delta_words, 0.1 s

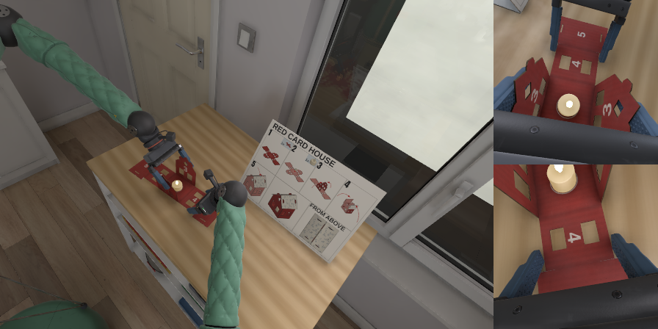R -62 848 537, -51 78 35, 57 0 82, 89. L -142 778 593, 59 71 -39, -56 1 -83, 110. Camera 864, 10 76 65, 99 -12 0

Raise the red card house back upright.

R left 2 tipaway 0 close 6 L right 1 down 1 near 1 tipaway 0 close 19
